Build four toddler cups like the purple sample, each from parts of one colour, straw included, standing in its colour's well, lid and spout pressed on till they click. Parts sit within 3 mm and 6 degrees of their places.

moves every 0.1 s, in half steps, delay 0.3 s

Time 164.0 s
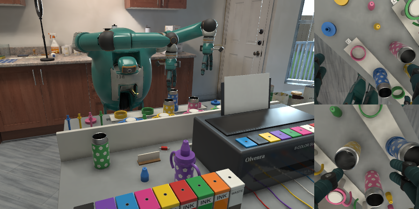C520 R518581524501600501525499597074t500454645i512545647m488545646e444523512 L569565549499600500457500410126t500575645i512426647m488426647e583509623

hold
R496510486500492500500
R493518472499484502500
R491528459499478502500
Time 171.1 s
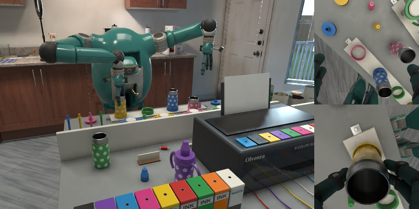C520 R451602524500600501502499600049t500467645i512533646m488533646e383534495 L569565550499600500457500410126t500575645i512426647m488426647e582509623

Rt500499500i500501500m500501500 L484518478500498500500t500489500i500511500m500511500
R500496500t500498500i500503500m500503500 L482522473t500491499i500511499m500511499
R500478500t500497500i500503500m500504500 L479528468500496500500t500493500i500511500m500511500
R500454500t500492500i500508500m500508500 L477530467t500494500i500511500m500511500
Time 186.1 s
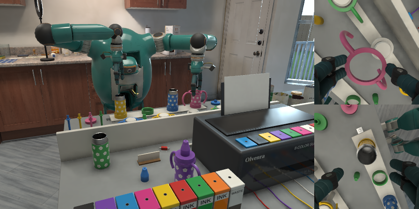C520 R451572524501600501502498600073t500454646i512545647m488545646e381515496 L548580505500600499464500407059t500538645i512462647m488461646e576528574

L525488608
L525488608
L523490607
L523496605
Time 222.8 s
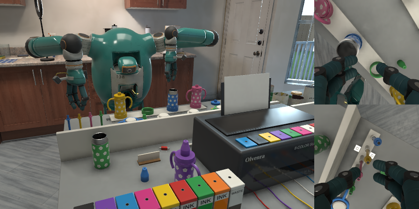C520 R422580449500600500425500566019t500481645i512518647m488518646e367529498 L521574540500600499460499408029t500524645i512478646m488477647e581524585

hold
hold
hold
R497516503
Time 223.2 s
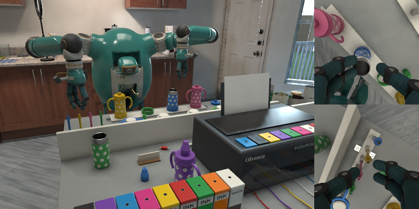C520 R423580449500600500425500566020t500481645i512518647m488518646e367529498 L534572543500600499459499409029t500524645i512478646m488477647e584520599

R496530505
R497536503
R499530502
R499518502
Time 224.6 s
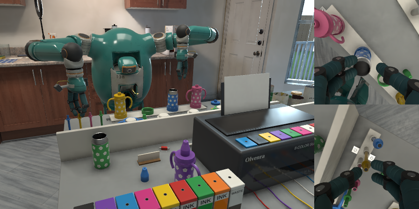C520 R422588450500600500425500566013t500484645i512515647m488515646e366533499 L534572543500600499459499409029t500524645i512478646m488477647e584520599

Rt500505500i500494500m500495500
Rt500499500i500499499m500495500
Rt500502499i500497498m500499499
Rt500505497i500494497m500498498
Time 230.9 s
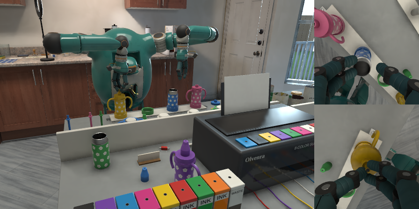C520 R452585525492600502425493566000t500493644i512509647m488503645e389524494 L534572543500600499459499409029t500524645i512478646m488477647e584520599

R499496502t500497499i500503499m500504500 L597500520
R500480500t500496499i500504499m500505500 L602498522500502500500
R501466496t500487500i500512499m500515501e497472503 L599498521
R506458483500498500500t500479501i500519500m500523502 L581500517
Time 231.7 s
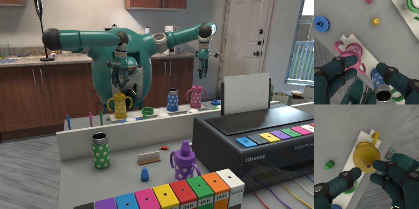C520 R453579524492600502425493566022t500479645i512521646m488516646e389520495 L566572549499600499458499409029t500524645i512478646m488477647e583512623

R524522430499494497500
R524522430499494497500
R523522432499494496500
R523522434499494496500
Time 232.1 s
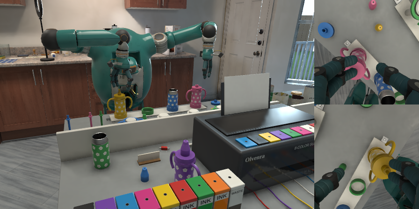C520 R456578513493600502423494563070t500455646i512543647m488543647e388521495 L570572550500600499457500410029t500524645i512478646m488477647e583511624

R521522431499494497500
R523522432499494497500
R523522432499494496500
R523522432499494496500
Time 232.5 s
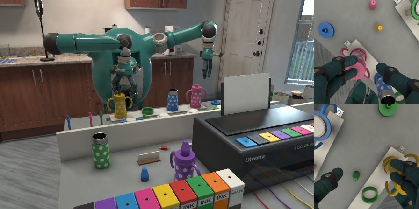C520 R462583496496600501419496559075t500453646i512546647m488546646e390525494 L570572550500600499457500410029t500524645i512478646m488477647e583511624

R523522432499494497500
R523520434499496497500
R521518439499496497500
R516516453497496497500
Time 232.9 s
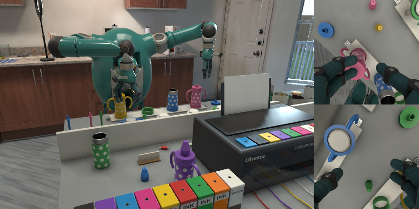C520 R467588480498600501417497555075t500453646i512546647m488546646e395529494 L570572550500600499457500410029t500524645i512478646m488477647e583511624

R512512466
R504506482
R502500494
hold
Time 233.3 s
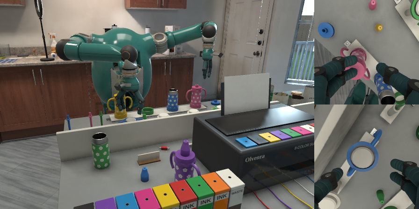C520 R470592469499600501415499553075t500453646i512546647m488546646e402531494 L570572550500600499457500410029t500524645i512478646m488477647e583511624

R500500500500498500500
hold
hold
R497520501
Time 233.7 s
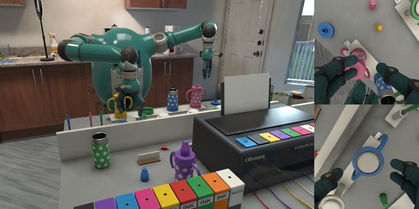C520 R471593465500600500415500552075t500453646i512546647m488546646e403532494 L570572550500600499457500410029t500524645i512478646m488477647e583511624

R495542502
R497550503
R500540500
R500524500
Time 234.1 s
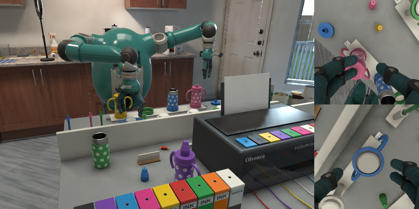C520 R471594465500600500414500552075t500453646i512546647m488546646e403533494 L570572550500600499457500410029t500524645i512478646m488477647e583511624

hold
hold
Rt500504500i500496500m500496500
Rt500505500i500495500m500495500
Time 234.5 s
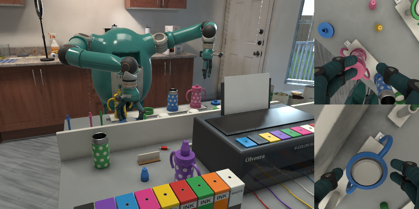C520 R471603465499600500414499552075t500453646i512546647m488546646e403537495 L570572550500600499457500410029t500524645i512478646m488477647e583511624

Rt500505500i500495500m500495500
Rt500505500i500495500m500495500
Rt500505500i500495500m500495500
Rt500505500i500495500m500495500
Rt500499500i500499500m500500501
Rt500507499i500495499m500495499
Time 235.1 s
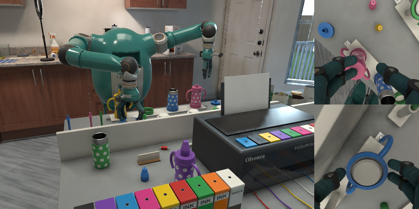C520 R471603465500600500414500552066t500458646i512541647m488541646e403537495 L570572550500600499457500410029t500524645i512478646m488477647e583511624

Rt500516497i500489498m500489498
Rt500522495i500485497m500484497
Rt500521496i500485498
Rt500522496i500484498m500483498
Rt500521496
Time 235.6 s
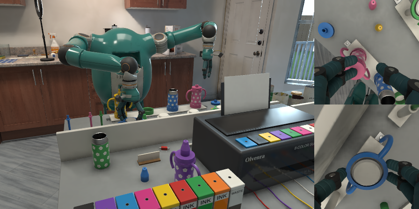C520 R471603465500600500414500552060t500461645i512538646m488538646e403537495 L570572550500600499457500410029t500524645i512478646m488477647e583511624

hold
hold
R499472502
R501440503
R508416513
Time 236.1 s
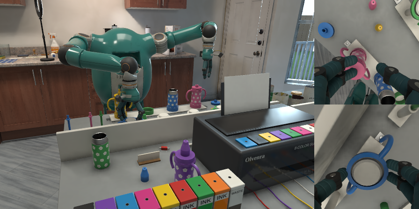C520 R471603465500600500414500552059t500462645i512538646m488539647e403537495 L570572550500600499457500410029t500524645i512478646m488477647e583511624

R518412529
R531422551
R542440569
R550462583
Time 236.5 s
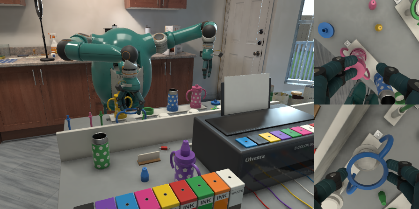C520 R471592467500600500414500552059t500462645i512538646m488539647e402531494 L570572550500600499457500410029t500524645i512478646m488477647e583511624

R554476588
R556486591
R556486589
R556486589
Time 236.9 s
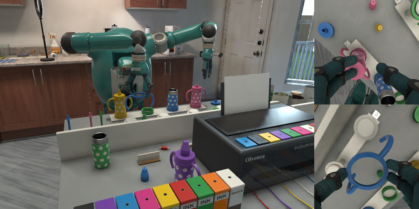C520 R480578480500600500414500552059t500462645i512538646m488539647e407524495 L570572550500600499457500410029t500524645i512478646m488477647e583511624

R556486589
R556486591502500501500
R556486591
R556486589
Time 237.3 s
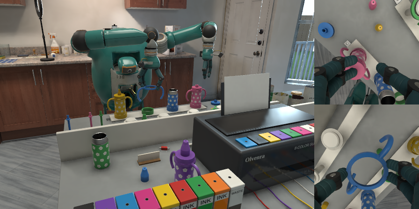C520 R494575502500600500414500552059t500462645i512538646m488538647e419522498 L570572550500600500457500410029t500524645i512478646m488477647e583511624

R556486591
R556486591
R556488589
R555502586
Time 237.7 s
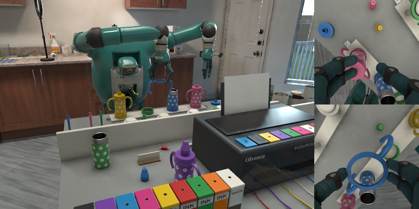C520 R507571522499600501414499552059t500462645i512538646m488538647e433519505 L570572550500600500457500410029t500524645i512478646m488477647e583511624

R552520583
R539552564
R526578543
R514578522503502499500
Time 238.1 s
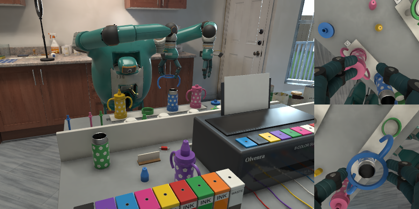C520 R519571542499600501414499552059t500462645i512538646m488538647e448517516 L570572550500600499457500410029t500524645i512478646m488477647e583511624

R504560506
R500534500
hold
hold
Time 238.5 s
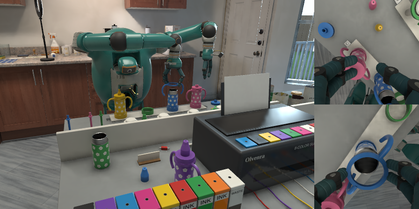C520 R524586550499600501415498552059t500462645i512538646m488538647e455524522 L570573550500600500457500410029t500524645i512478646m488477647e583511624

hold
R499510497
R501520496
R501524498
R500524500
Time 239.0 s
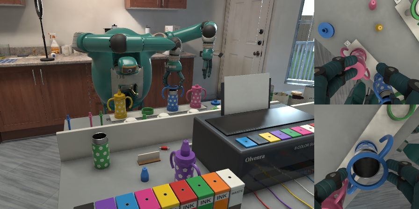C520 R524588550499600502415499552059t500462645i512538646m488538647e455527522 L570572550500600499457500410029t500524645i512478646m488477647e583511624

R500526500
R500524500
R500514500
hold
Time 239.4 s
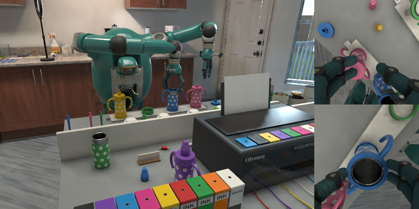C520 R524593549499600502415499552059t500462645i512538646m488538647e455529522 L570572550500600499457500410029t500524645i512478646m488477647e583511624

hold
hold
Rt500511499i500491499m500490499
R501498498t500501500i500499500m500499500
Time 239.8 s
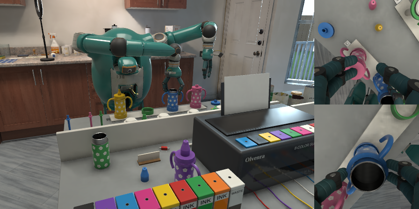C520 R524596549499600501415499552059t500462645i512538646m488538647e455531522 L570572550500600499457500410029t500524645i512478646m488477647e583511624

Rt500499500i500501500m500501500
R500494500t500498500i500503500m500503500
R500474500t500497500i500504500m500504500
R500452500t500493500i500507500m500507500
R500432500m500505500
R500420500i500504500
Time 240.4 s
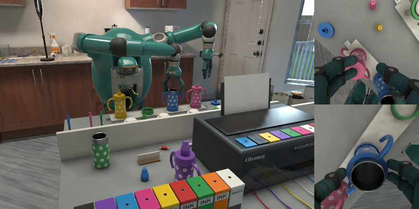C520 R524596549499600502415499552063t500460645i512540647m488540647e455531522 L570572550500600499457500410029t500524645i512478646m488477647e583511624

R500428500
R499448502
R500474500
R500492500
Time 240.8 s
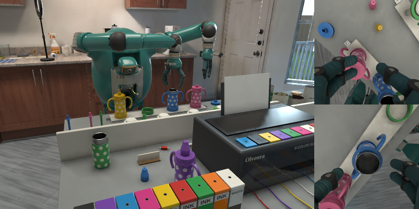C520 R524584549500600502415499552074t500454645i512545647m488546647e455523522 L570572550500600499457500410029t500524645i512478646m488477647e583511624

hold
R500500500
B500500501
B501503511
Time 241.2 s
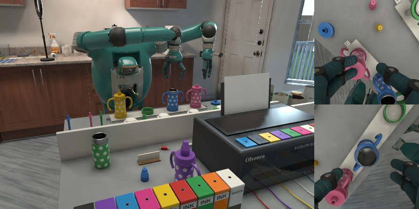C520 R524575549499600502415499552076t500453645i512546647m488546647e455519523 L570573550500600499457500410029t500524645i512478646m488477647e583511624

B502509527
B502514545
B502518556
B503519560
B503517556
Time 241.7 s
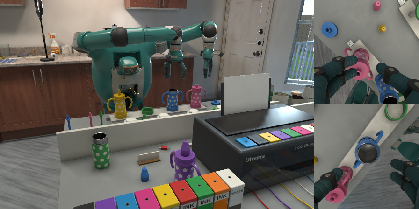C520 R527575552500600502413499549076t500453645i512546647m488546647e459519523 L573572555501600500460500408029t500524645i512478646m488477647e584511629

B502513544
B501508527
hold
hold
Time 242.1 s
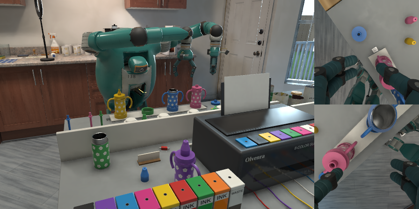C520 R542575567499600501406499535076t500453645i512546647m488546647e481519528 L586572577500600499475499403029t500524645i512478646m488477647e585511654

hold
hold
hold
R478500483 L507530497
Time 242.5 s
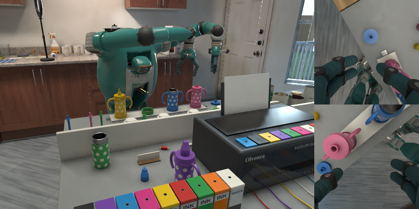C520 R547575574499600501404499529076t500453645i512546647m488546647e486519531 L591573587500600499481499402029t500524645i512478646m488477647e584511661

R452498461 L512560493
R432498443500498500500 L515586488
R422496434 L519600486
R417498430 L519608489
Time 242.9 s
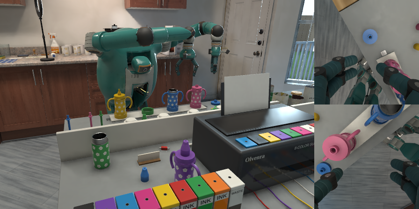C520 R545575573499600501404499529076t500453645i512546647m488546647e485519528 L591575586500600499481499402029t500524645i512478646m488477647e584512661

R414496431 L519604489500500500500
R414496431499498502500 L517586489
R414498431 L512564493
R415498432 L507534497
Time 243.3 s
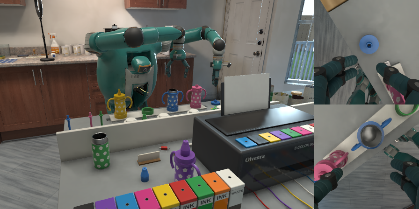C520 R528574559500600501404499528076t500453645i512546647m488546647e472519510 L595596584500600500481500402029t500524645i512478646m488477647e588520656

R415496432500498500500
R415496432
R415498432
R415498432501498503500
